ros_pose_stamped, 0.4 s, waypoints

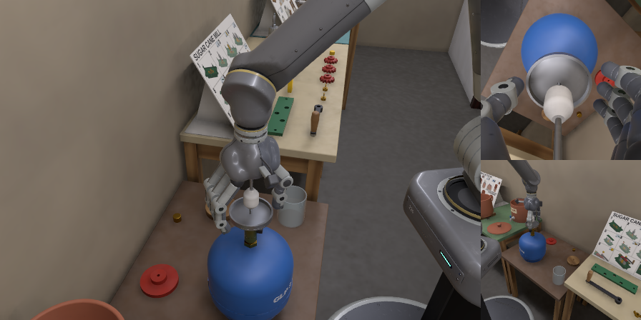R 479 -103 302, 1 0 -100, 98 21 1, 103, tips 0 -64 176, 30 62 178, 0 62 178, -30 63 178. Base. Camera 569 497 865, -10 -80 -59, -99 12 -1
pose: {position: {x: 0.4790, y: -0.1028, z: 0.3022}, orientation: {x: 0.627, y: 0.779, z: 0.002, w: 0.002}}
gripper: {position: 0.1029}
thumb: {thumb_x: 0.0000, thumb_y: -0.0637, thumb_z: 0.1759}
index: {index_x: 0.0303, index_y: 0.0618, index_z: 0.1779}
middle: {middle_x: 0.0000, middle_y: 0.0624, middle_z: 0.1784}
ring: {ring_x: -0.0303, ring_y: 0.0627, ring_z: 0.1780}
base: {forward: 0.0000, left: 0.0000, turn_left: 0.000}

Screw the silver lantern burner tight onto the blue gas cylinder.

pose: {position: {x: 0.4787, y: -0.1030, z: 0.3010}, orientation: {x: 0.271, y: 0.963, z: 0.002, w: 0.001}}
gripper: {position: 0.1030}
thumb: {thumb_x: 0.0000, thumb_y: -0.0650, thumb_z: 0.1758}
index: {index_x: 0.0303, index_y: 0.0624, index_z: 0.1778}
middle: {middle_x: 0.0000, middle_y: 0.0620, middle_z: 0.1784}
ring: {ring_x: -0.0303, ring_y: 0.0624, ring_z: 0.1781}
base: {forward: -0.0002, left: 0.0000, turn_left: 0.000}
